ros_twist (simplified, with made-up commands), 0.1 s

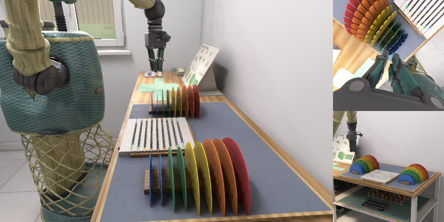R 519 -13 208, 1 1 -100, -76 -65 -1, 13. Camera 781 -880 364, -22 90 -38, 97 24 -1

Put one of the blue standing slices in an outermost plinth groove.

twist: {linear: {x: -0.053, y: -0.129, z: -0.140}, angular: {x: 0.00, y: 0.00, z: -1.14}}
gripper: {position: 0.013}
